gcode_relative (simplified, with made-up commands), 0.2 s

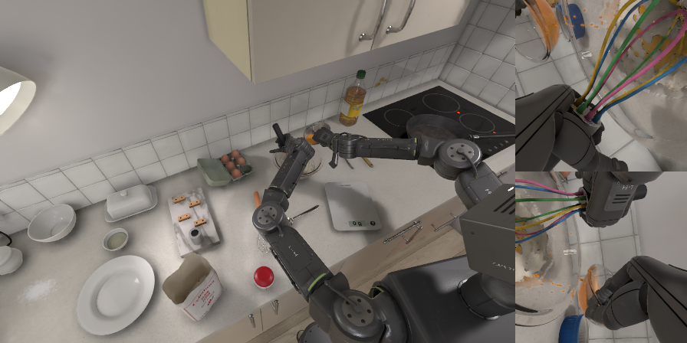R 728 12 124, 59 -29 -76, 68 68 27, 0, tips 15 31 105, 17 43 106, 4 40 103, -10 41 102, -22 46 92. L 756 188 105, 54 67 -50, -68 70 20, 9, tips 13 -2 105, 16 -25 71, 5 -23 66, -7 -20 64, -15 -29 83. Base. Camera 10 398 836, 65 -11 -75, -20 -98 -4

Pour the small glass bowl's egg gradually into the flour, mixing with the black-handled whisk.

T1 G91 G1 X1.2 Y-1.7 Z0.7
T2 G91 G1 X29.3 Y-18.8 Z2.0 A-4.0 B-5.4 C0.4 S8.8
